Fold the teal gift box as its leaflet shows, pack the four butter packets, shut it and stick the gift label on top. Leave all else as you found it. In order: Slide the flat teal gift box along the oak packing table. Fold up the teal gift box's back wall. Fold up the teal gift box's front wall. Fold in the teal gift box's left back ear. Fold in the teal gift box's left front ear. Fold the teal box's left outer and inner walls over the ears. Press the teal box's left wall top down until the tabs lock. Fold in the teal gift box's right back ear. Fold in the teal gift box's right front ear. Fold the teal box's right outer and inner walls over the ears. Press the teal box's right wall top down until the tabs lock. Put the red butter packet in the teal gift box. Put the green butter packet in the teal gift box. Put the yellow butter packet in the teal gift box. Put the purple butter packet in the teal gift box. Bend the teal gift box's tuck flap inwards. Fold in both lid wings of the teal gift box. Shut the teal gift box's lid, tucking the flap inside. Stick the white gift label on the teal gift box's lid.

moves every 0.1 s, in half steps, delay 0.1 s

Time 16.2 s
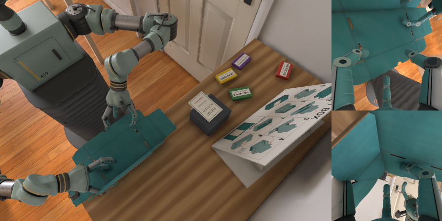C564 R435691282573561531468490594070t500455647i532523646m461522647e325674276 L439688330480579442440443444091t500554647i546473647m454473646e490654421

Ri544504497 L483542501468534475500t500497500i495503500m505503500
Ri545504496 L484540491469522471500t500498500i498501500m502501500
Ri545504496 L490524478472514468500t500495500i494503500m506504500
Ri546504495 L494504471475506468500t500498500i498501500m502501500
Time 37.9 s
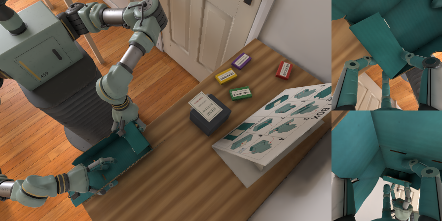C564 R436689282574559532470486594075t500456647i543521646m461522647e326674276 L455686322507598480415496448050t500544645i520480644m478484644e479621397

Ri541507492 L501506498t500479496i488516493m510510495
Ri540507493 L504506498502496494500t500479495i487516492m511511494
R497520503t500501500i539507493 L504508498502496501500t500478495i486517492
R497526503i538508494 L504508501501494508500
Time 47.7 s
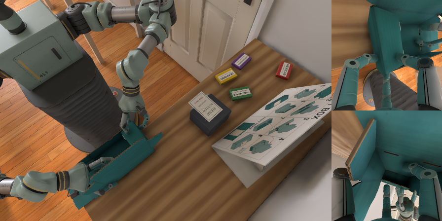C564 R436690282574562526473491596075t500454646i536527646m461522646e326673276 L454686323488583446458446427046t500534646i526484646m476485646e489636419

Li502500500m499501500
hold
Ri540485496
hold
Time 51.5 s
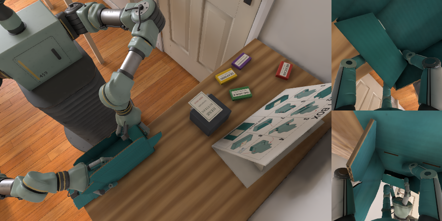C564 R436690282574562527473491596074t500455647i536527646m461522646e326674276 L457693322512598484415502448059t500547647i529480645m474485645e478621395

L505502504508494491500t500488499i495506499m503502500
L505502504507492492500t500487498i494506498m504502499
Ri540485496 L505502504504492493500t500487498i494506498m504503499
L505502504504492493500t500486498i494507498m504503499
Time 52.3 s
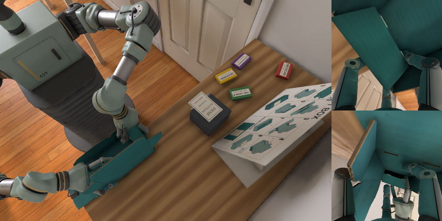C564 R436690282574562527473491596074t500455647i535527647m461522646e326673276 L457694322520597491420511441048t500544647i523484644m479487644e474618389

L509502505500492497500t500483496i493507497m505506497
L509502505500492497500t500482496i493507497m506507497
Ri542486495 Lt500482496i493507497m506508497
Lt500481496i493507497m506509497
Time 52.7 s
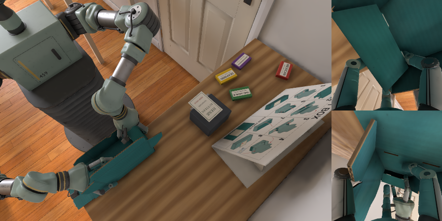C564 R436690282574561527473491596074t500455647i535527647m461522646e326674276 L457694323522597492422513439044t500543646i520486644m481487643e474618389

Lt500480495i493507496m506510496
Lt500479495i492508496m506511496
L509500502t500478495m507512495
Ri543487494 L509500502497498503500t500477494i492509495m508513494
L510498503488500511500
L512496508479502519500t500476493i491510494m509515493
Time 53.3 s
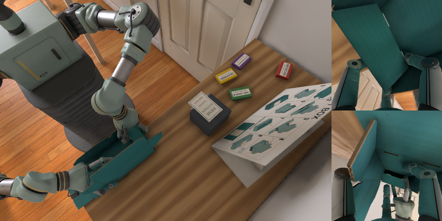C564 R436690282574561527473491596074t500455647i535527647m461522646e326674276 L458695323522597492422512438042t500542646i518486643m482487643e474618388

L513492509469504526500
L513488509467504529500t500474493i491510495m508517494
Ri543487494 L512486510464504532500
Ri544488494 L511482509464504532500t500469491i487511492m512512492
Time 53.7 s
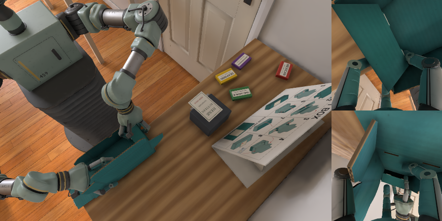C564 R436690282574561527473491596074t500455647i535527646m461522646e326674276 L458695323509597479421494439041t500547647i516487642m486487641e480623397

L509484508471502525500
Ri545486493 Lt500466489i487513491m511515491
Ri546486493 Lt500465489i491515492m508517492
L506486502i494516494m505518494
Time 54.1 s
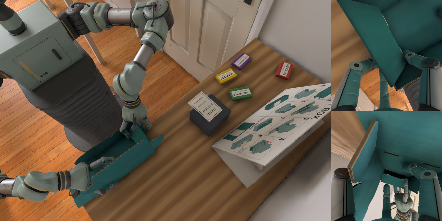C564 R436690282575561526474491596074t500455647i535528646m461522646e326674276 L459694323498594467421478442038t500547647i509486639m492485639e485630408

hold
Ri547486493 Li496517495m502519495
hold
Li497517495m501519495
Ri548486493
Ri548487493 Li498517495m500520495
L500498500500500500500
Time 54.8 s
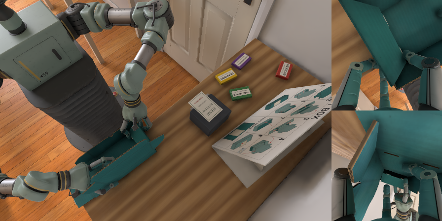C564 R437690282575561526474491596074t500455647i534528646m461522646e326674276 L459694324498594466421478442037t500547647i509486640m493486639e485630408

Li500517495m499520495
Ri549487493
Li501518496m498521496
L500498500500500500500
Ri549488492
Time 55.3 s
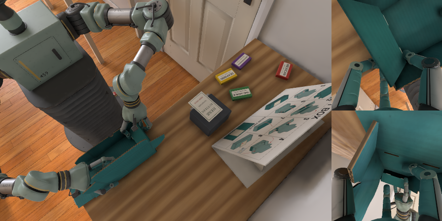C564 R437690282575561526474491596074t500455647i535528646m461522646e326674276 L459695324500595468421480442037t500547647i509486640m493486639e485629407

Lt500465488i502518496m496521496
hold
hold
L500498500500500500500i503518497m494522497
Ri550488492
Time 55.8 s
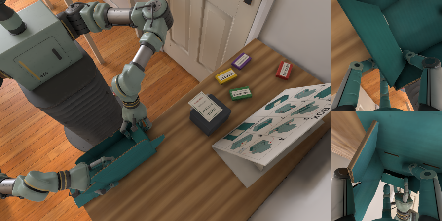C564 R437690282575561526474491596074t500455647i535528646m461522646e326674276 L459695324501595469421482441036t500547647i509487639m493486639e485629406

Li504518497m493522497
hold
L500496500496502505500i505518497
L500488500492502509500
Ri550489491 L502484501491502511500i506519498m493522498
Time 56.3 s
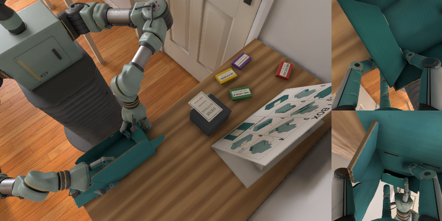C564 R437690282575561526474491596074t500455647i535528646m461522646e326674276 L459695324502595469421483441036t500547647i509487640m493487639e484628406

L501482498492502509500
Ri551489491 L501484498495502506500
L500486497
L497496497500502503500t500464487i501519495m500522493
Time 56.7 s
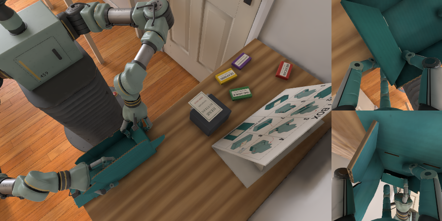C564 R437690282575561526474491596074t500455647i535528646m461522646e326674276 L459693324498594466421478442036t500544646i512488641m488487642e485629408

L495502496502502501500i498517493m503520491
Ri550489492
L497504495t500469490i497517494m503520492
L497504495503502500500
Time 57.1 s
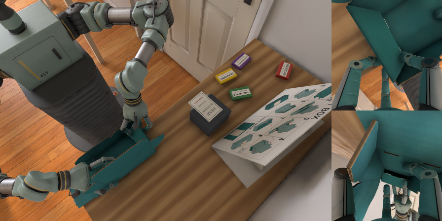C564 R437690282575561526474491596074t500455647i535528646m461522646e326674276 L459692324497594466421477443035t500541645i514489641m487488641e485629409

L495504493
Lt500474492i500515496m500517495
L495504493501502498500t500478494i503512498m498515497
L495504493503502500500t500487497i500504499m501506498
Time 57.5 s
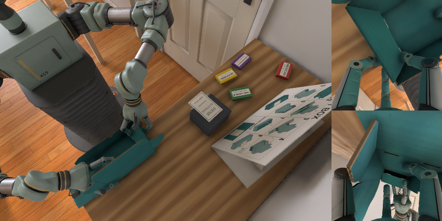C564 R437690282575561526474491596074t500455647i535528646m461522646e326674276 L459692324497594467421478443035t500541645i514488641m487488641e485629408

Lt500498500i500502500m500502500
L495504493503502500500t500501500i501500500m499500500
Lt500503500i503500500m498500500
L497504495503502497500t500501500i502501500m499501500
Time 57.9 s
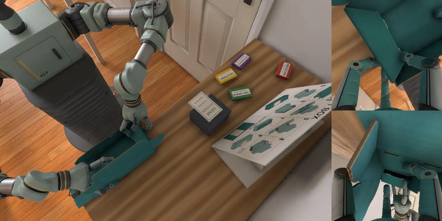C564 R437690282575561526474491596074t500455647i535528646m461522646e326674276 L459692323497595468420478444038t500542645i513486641m486486642e485629407

L497504495t500501500i503501500m498501500
L497502495504502498500t500506500i512497502m489497502
Lt500508501i522492505m478492504
L495498496503498503500t500504502i522493505m478493504
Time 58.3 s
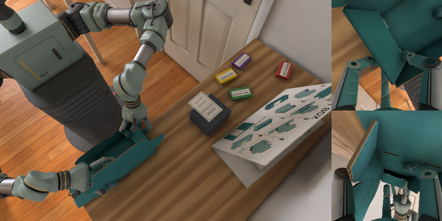C564 R437690282575561526474491596074t500455647i535528646m461522646e326674276 L459693322497595470419480444055t500549645i524483643m477482644e484628405

L493492502501486508500t500501501i517495503m483495502
L492486506501474514500t500496501i499503501m501504501
Ri549488492 L492484506501468517500t500492499i487508498m513508498
L490486505501466514500t500493500i487507499m513507499
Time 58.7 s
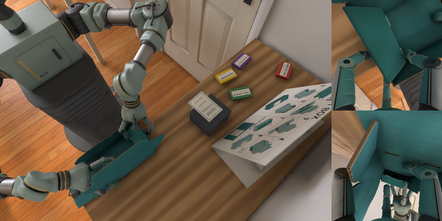C564 R437690282575561526474491596074t500455647i535528646m461522646e326674276 L458691323495595470426476437071t500549647i535480646m465480646e484628406

L490490502502468513500m508505499
L491492495503468508500t500494499i494504499m508507498
L500494482507470501500t500492499i494505499m509510498
L504496474508474497500t500492499i492506498m510510497
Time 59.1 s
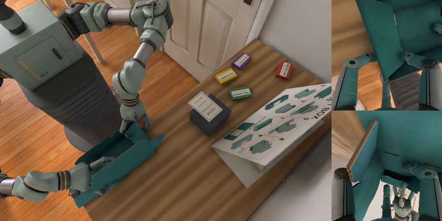C564 R437690282575561526474491596074t500455647i535528646m461522646e326674276 L457690323495595471442473423051t500541646i525485646m474485646e484628406

L505496478507482495500t500492499i490507497m511509497
Lt500492499i489509496m512508496
Li489509495m513509495
Lt500495499i489509495m513510495
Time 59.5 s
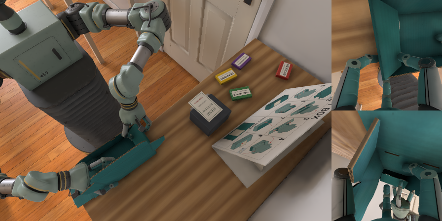C564 R436690282575561526474492596074t500454647i535528646m461522646e326674276 L458690321499596474448477417043t500535645i522486645m476486646e483627402

Lt500500499i493506497m509507497
Ri548491493 Lt500503501i496503499m506505498
L498498493t500503501i498502500m504503499
L498502493508498497500i501500500m500501500
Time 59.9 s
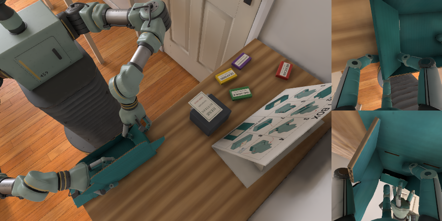C564 R436690282575561526474492596074t500454647i535527646m461522646e326674276 L458690321499596474449477417044t500536646i522486646m476486646e483627402

Rt500504499 L499508492518496494500t500496499i496504498m505504498
L500512494522492493500t500488497i487509494m514510494
L498516496524490494500t500480494i477515488m524515487
Rt500504500 L498516499520488496500t500476491i470519481m532520480
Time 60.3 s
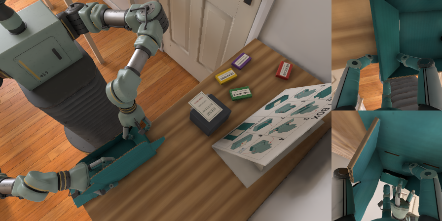C564 R436690282575561526474492596074t500454646i535527646m461522646e326674276 L458691322503599484452487413034t500527644i519488645m478488645e480624396

L498514499518488497500t500483492i471518480m531517480
Ri548491493 L497510497515490497500t500492497i473517481m527513484
Ri548491493 L495508496513492498500t500499500m523508486
L497508497511496496500t500501501i476514483m523506488
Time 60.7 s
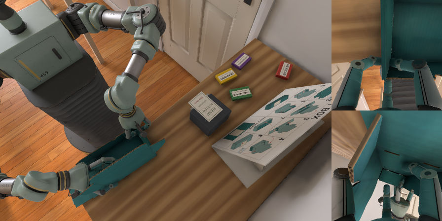C564 R436690282575561525474492596075t500454646i536526646m461522646e325674276 L458693323505600494458497409014t500514639i514492642m486496641e477623392

L497510497510504495500t500502502i480511488m520503491
Rt500505500 L498510499506518490500t500503502i483509490m517500493
Ri548491493 L501508498502532486500t500504502i486507492m514497496
L504508498499542486500t500506502i489506494m510495498
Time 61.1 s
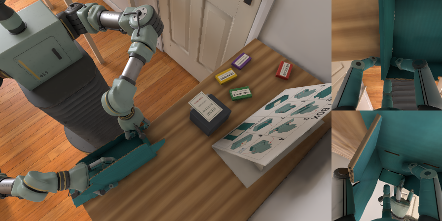C564 R436690282575561526474492596074t500454647i536526646m461522646e325674276 L458693324509600498452502412014t500518641i512491642m489494640e476622390

Rt500506500 L507506495499546486500t500506502i493506496m506495499
L510504495500548487500i493507496m505496500
L509504492500548487500t500501501i495507497m506497499
L511502491502548489500t500496498i495508496m510502495
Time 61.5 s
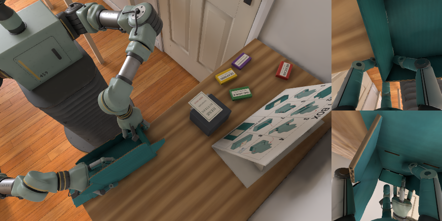C564 R436690282575561525474492596074t500454647i536526646m461522646e325674276 L459694324515599495434506425020t500524643i509491641m487489643e475620390

L509502489502546489500t500492496i494510495m513509491
Rt500505499 L508502488502532489500t500486493i492512492m513515488
L509502487501518490500i492512493m513514489
L506502487t500482493i488515492m519515487
